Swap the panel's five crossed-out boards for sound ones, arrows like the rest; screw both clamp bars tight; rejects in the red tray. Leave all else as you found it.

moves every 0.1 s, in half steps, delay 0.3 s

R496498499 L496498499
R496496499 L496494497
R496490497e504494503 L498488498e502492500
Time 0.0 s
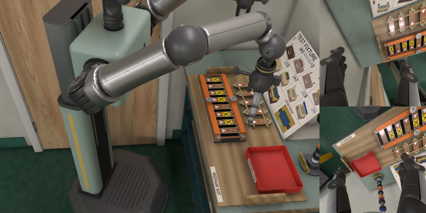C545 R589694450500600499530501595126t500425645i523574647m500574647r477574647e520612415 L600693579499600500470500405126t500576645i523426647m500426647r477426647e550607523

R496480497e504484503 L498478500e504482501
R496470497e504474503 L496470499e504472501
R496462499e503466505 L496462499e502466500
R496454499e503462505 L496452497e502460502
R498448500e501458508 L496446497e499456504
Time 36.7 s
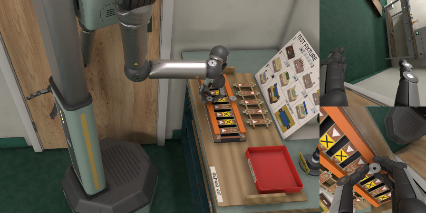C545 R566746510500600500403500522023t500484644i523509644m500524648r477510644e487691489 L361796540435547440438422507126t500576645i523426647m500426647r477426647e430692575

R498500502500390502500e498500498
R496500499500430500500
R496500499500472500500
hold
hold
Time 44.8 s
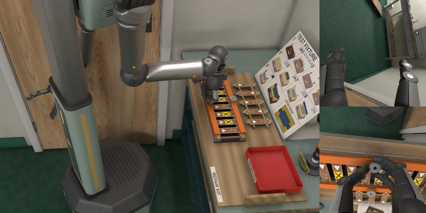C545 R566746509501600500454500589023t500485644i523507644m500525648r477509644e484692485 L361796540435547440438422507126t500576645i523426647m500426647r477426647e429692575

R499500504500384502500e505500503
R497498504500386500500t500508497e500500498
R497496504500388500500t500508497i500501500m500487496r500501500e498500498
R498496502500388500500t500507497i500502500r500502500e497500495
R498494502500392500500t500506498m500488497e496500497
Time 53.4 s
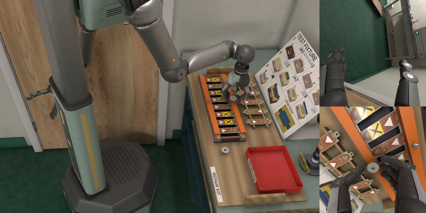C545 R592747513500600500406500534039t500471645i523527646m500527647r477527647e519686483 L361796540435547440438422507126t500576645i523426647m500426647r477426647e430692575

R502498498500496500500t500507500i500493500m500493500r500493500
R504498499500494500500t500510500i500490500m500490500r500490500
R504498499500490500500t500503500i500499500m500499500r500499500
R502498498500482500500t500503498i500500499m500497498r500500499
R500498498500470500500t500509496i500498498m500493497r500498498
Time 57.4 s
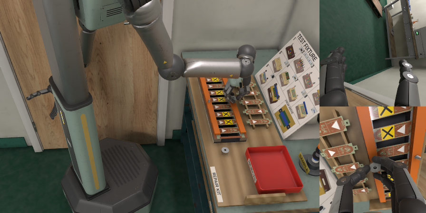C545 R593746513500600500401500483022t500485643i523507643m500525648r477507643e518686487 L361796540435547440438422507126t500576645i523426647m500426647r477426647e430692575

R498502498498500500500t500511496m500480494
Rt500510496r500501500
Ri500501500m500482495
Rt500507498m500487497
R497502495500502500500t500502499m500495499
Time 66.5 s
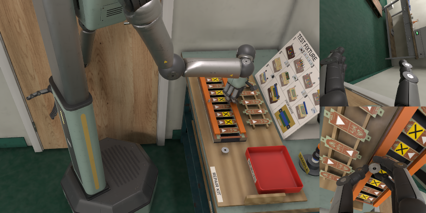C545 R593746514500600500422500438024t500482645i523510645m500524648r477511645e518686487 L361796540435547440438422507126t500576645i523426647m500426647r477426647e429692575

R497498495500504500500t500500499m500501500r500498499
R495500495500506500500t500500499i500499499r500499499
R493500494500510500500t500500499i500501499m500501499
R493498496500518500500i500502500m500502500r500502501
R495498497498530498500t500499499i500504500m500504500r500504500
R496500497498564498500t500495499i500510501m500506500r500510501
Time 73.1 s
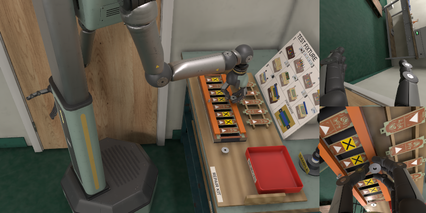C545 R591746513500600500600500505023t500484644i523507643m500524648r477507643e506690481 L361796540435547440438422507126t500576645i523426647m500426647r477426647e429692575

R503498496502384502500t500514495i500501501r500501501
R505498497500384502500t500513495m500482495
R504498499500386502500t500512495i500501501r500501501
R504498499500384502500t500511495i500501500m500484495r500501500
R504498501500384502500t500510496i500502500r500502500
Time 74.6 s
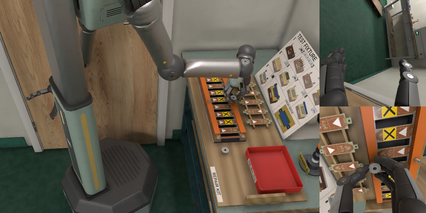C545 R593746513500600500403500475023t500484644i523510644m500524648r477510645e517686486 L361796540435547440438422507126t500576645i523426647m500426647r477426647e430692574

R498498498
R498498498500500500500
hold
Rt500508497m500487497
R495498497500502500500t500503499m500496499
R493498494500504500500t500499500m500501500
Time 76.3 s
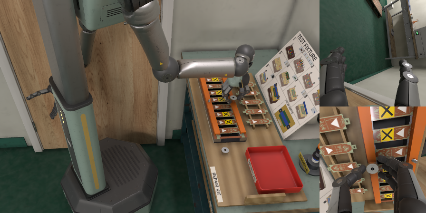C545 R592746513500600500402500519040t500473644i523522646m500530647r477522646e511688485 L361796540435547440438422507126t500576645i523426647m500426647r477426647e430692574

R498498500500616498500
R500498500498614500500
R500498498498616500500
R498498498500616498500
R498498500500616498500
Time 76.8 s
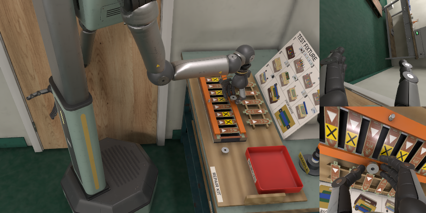C545 R592746513500600500474500597036t500473645i523525646m500526647r477525646e508690482 L361796540435547440438422507126t500576645i523426647m500426647r477426647e430692574

R498498500500616498500
R498498500498614498500
R498498498498616500500
R500498498500616500500
R500500500500618498500
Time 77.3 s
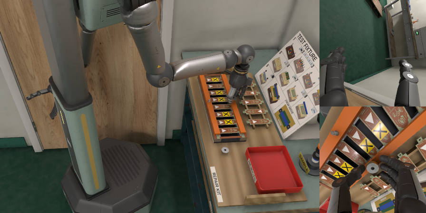C545 R592746513500600500576500566035t500473645i523525646m500526647r477525646e507690480 L361796540435547440438422507126t500576645i523426647m500426647r477426647e430692574

R498500500498616498500
R498498498498616498500
R498498498500618498500
R498498500500616500500e529490510
R498498500500614500500
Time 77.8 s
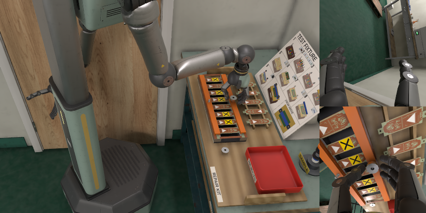C545 R592746513500600500592500462035t500473645i523525646m500526647r477525646e511689480 L361796540435547440438422507126t500576645i523426647m500426647r477426647e430692574

R498498500498616498500
R496498499498618500500
R498498500500618500500e511496504
R498500500500614498500e498500502
R498498500500616498500e498500500
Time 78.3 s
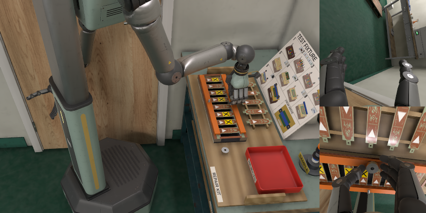C545 R592746513500600500506500400035t500473645i523525646m500526647r477525646e518686482 L361796540435547440438422507126t500576645i523426647m500426647r477426647e429692575

R498496500500616500500e500500500
R498498500500616500500e500500500
R498500500498618500500e504498503
R498500500500616500500
R500498500500610498500e509496506
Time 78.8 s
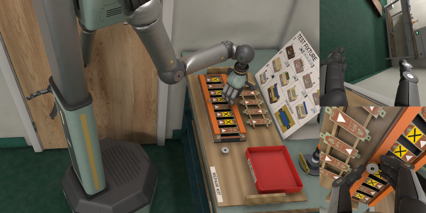C545 R592746513500600500413500451035t500473645i523525646m500526647r477525646e518687482 L361796540435547440438422507126t500576645i523426647m500426647r477426647e430692575

R500498500500566498500
R496498497500524500500
hold
hold
R500498498500496500500t500502500i500499500m500498500r500499500
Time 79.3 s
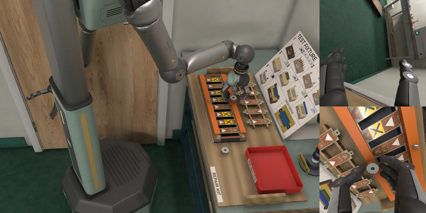C545 R592746513500600500406500533035t500473645i523525646m500526647r477525646e519686482 L361796540435547440438422507126t500576645i523426647m500426647r477426647e430692574

R502498498500494500500t500506500i500495500m500494500r500495500
R503498496500494500500i500492500r500492500
R503498496500490500500t500505500i500495500m500494500r500495500
R502498498500482500500t500505500i500495500m500499499r500495500
R500500500500470500500t500505500i500496500m500499499r500496500
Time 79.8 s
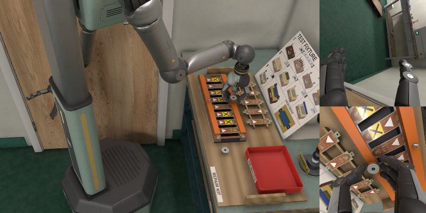C545 R592746513500600500405500532030t500476645i523523646m500523647r477523646e519686482 L361796540435547440438422507126t500576645i523426647m500426647r477426647e430692574

R500500500500436500500t500505498i500498499m500495498r500498499
R500498502500402500500t500511495i500496498m500490497r500496498
R497498504500386500500t500517492i500493497m500486496r500493497
R495498503500384500500t500518492i500493497m500485496r500493497
R495496503502384500500i500493498m500484495r500493498
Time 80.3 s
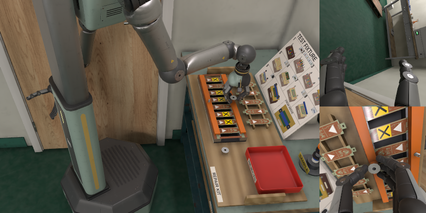C545 R593746513499600500400499492025t500481645i523516646m500524647r477516646e517687482 L361796540435547440438422507126t500576645i523426647m500426647r477426647e430692574

R494496501502382500500m500483495
R492498500502384500500m500482495
R492498498502384500500t500517493
R493496496500384500500
R493498496500384500500r500499500
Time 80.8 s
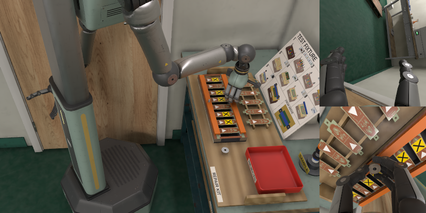C545 R593746514500600500463500407023t500484644i523507643m500524647r477507643e511689480 L361796540435547440438422507126t500576645i523426647m500426647r477426647e430692574

R493498494502384502500
R493498494502382502500
R495498493502384502500t500515494r500500501
R496498491502384502500t500514494i500501501r500501501
R498498491502384500500t500513495m500482495
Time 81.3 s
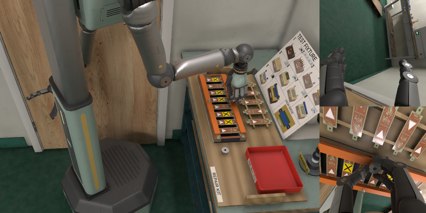C545 R591746514500600500567500425022t500484644i523507643m500524647r477506643e507690480 L361796540435547440438422507126t500576645i523426647m500426647r477426647e430692574

R500498492500384500500t500512495i500501501m500483495r500502500
R500498492500382502500t500511496i500501501
R502498492500384502500t500510496i500502501m500484496r500502501e519494518
R503498495500384502500t500509496r500502501e523492519
R503498495500382502500
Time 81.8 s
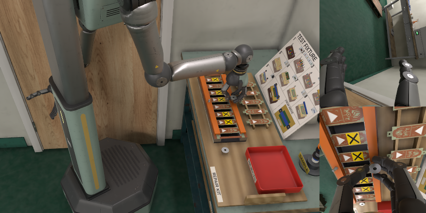C545 R591746513501600500596499527023t500484644i523508644m500525647r477507644e506690482 L361796540435547440438422507126t500576645i523426647m500426647r477426647e430692574

R503498496499384504500t500510496r500500501
R503498496500384502500t500509497
R504500499502386502500m500483495
R504500501500384502500
R502498500500382502500t500508497m500484496r500500499e520492502
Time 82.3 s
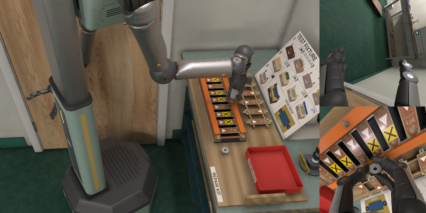C545 R592746512500600500517500599023t500485644i523509644m500525648r477509645e512688485 L361796540435547440438422507126t500576645i523426647m500426647r477426647e430692574

R502498500500384502500t500507497m500486496r500501499e508496500
R502500502500384502500t500506498r500501500e506498499
R499498504500386500500i500501501m500485496e504500499
R499496504500384500500t500508497m500484495e502498500
R499496504500382502500e502498502
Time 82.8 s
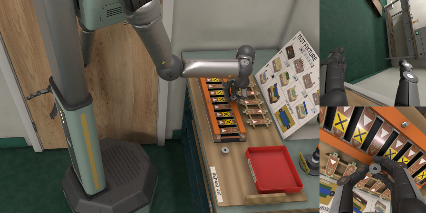C545 R593746512500600500419500559023t500484644i523509644m500525648r477509644e517686486 L361796540435547440438422507126t500576645i523426647m500426647r477426647e430692575

R497494504500384502500e501498506
R497492504502392500500e500498508
R498494502502430500500t500508497i500500499m500486496
hold
hold
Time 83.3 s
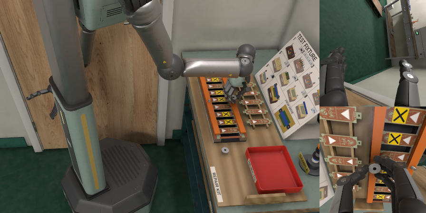C545 R593745513500600500411500455023t500483645i523511645m500524647r477510645e517686488 L361796540435547440438422507126t500576645i523426647m500426647r477426647e429692575

hold
R498496500497500504500
R498492500493500507500t500510497i500499500m500485496
R500486500492500509500r500499500
R498480498492506509500
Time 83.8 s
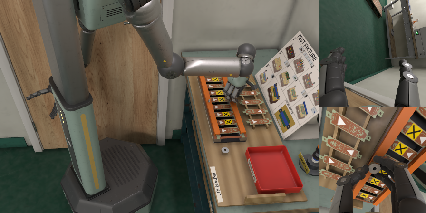C545 R593745513499600500422499438023t500483645i523510644m500524647r477510645e518685489 L361796540435547440438422507126t500576645i523426647m500426647r477426647e429692575

R495478483495532505500
R492476462497562504500t500508497m500486496r500501500
R486484428500588502500t500506498i500501501m500487496
R483494405500602500500t500505498i500502501r500502500
R482498390498610500500t500504499i500502501m500488497
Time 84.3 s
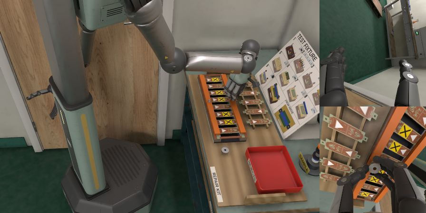C545 R593741511492600495413491452023t500484645i523510644m500524648r477509645e518684495 L361796540435547440438422507126t500576645i523426647m500426647r477426647e429692575

R482500390498610500500
R482502392498606498500t500505498m500487496
R480502392498606498500t500506498
R480500392500608498500
R480500392500608500500m500488497
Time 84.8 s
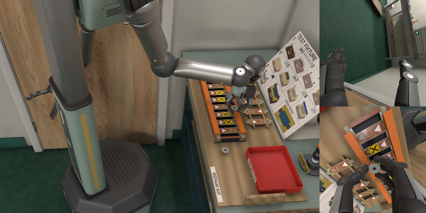C545 R588740484490599505412489547024t500482645i523511645m500523648r477511645e509688490 L361796540435547440438422507126t500576645i523426647m500426647r477426647e429692575

R480502390498608500500t500508497
R481502394498606500500
R480500392498608500500
R479500394498606498500
R479500394498606498500
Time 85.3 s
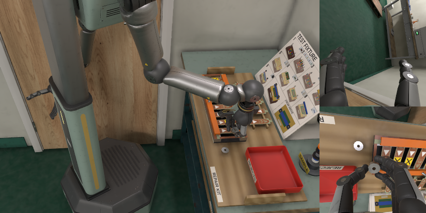C545 R583741454500599511497489599023t500482645i523511645m500523648r477511645e504690483 L361796540435547440438422507126t500576645i523426647m500426647r477426647e430692575

R481502394498606500500
R482514400498604500500
R483528413498594500500
R487548442500568500500
R494564472498542500500
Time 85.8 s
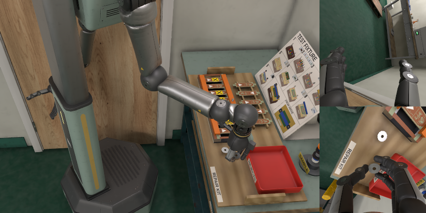C545 R579742424509599506584489554023t500482645i523511645m500523648r477511645e502691473 L361796540435547440438422507126t500576645i523426647m500426647r477426647e430692575

R497556493498520500500
R498536502498508500500
R497516504
hold
R498498502500500498500
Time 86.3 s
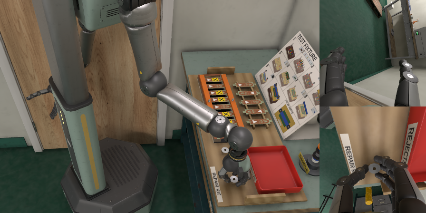C545 R577756413510599501599490509023t500482645i523511646m500523648r477511645e502691469 L361796540435547440438422507126t500576645i523426647m500426647r477426647e430692575

Ri500499500m500487496r500499500
hold
hold
hold
Rt500504499m500493498
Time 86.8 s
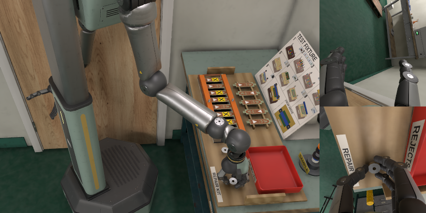C545 R577758413511599501599489508023t500482645i523511645m500523648r477511645e502691470 L361796540435547440438422507126t500576645i523426647m500426647r477426647e430692575

R500498500500498500500t500501500m500500501
Rt500499500i500501500m500501500r500501500
R500496500500498500500i500502500r500502500
R500496500500498500500t500498500m500500499
R500494500500498500500i500503500m500501499r500502500
R500490502500498500500t500494499i500506500m500505499r500506500
R500482502500498500500t500492499i500512501m500506499r500512501
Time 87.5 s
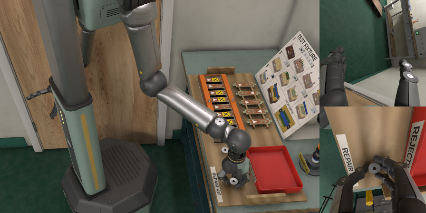C545 R577758413511599501599489510027t500481645i523512645m500525648r477511645e502691470 L361796540435547440438422507126t500576645i523426647m500426647r477426647e430692575

R498464502i500511501m500504500r500512502
R500448502i500508501m500501500r500509501
R501438515t500498500i500504500m500498499
R502436531m500497499r500502500
R507454565m500496499
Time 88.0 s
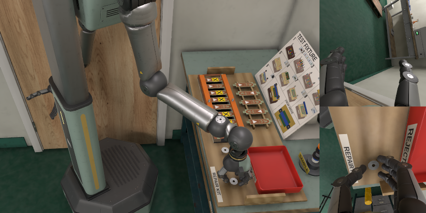C545 R577752413510599501599489511039t500474645i523523646m500530647r477523646e502691470 L361796540435547440438422507126t500576645i523426647m500426647r477426647e430692575

R513478597i500501500m500497500
R515492615500502500500
R516500620
R516504620
R518504622
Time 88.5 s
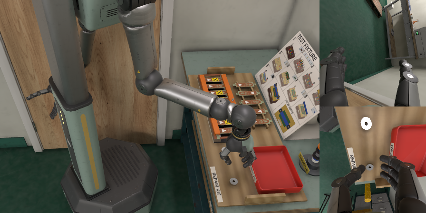C545 R580740430510599501599490511036t500473645i523525646m500526646r477525646e495692474 L361796540435547440438422507126t500576645i523426647m500426647r477426647e430692575

R518504622
R518504620
R518504622502502500500
R516504622
R516504620
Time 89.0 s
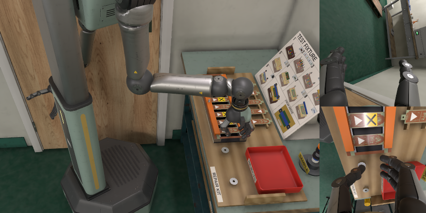C545 R585741463510599500599490510035t500473645i523526646m500526646r477525646e490692472 L361796540435547440438422507126t500576645i523426647m500426647r477426647e430692575

R516504620
R517502616500502498500
R515502603
R510502578
R506500550
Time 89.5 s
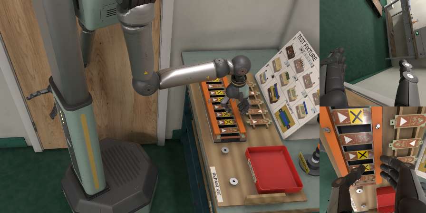C545 R590743497510600500599490509035t500473645i523526646m500526646r477525646e499692472 L361796540435547440438422507126t500576645i523426647m500426647r477426647e429692575

R501498525
R499498506502500500500
hold
hold
hold
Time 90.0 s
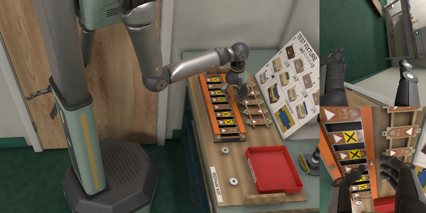C545 R592743513511599500599489508035t500473645i523526646m500526646r477525646e504691476 L361796540435547440438422507126t500576645i523426647m500426647r477426647e429692575

R498516502
R495532503
R496534501
R496528499
R498514500
